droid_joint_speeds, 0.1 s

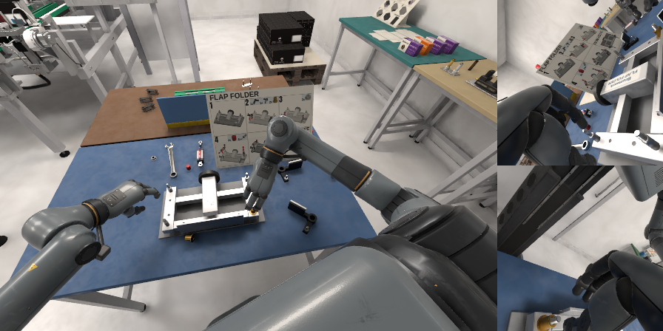R joints 7 50 -14 102 -85 98 69, 377 -188 132, 10 23 -97, -68 73 11, 31, tips 17 23 124, 26 70 125, 6 71 125, -13 40 66. L joints 12 59 -37 126 50 -33 -13, 517 105 134, 35 -18 -92, -41 85 -33, 21, tips 16 -20 123, 26 -72 125, 6 -44 75, -13 -40 67. Torso joints 757. Base. Head -27 50. Camera 118 -34 657, 57 -28 -77, -45 -89 0

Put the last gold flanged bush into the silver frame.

[0.00, 0.00, 0.00, 0.00, 0.00, 0.00, 0.00, 0.68, 0.000, 0.000, 0.000, 0.000, 0.000, 0.000, 0.000, 0.000, 0.000, 0.000, 0.000, 0.000, -0.24, 0.26, -0.27, 0.39, -0.26, 0.50, -0.75, 0.78, 0.005, -0.010, 0.001, 0.000, 0.000, 0.000, 0.000, 0.000, 0.000, 0.000, 0.000, 0.000, 0.000, 0.000, 0.000, 0.00, 0.00, 0.00]
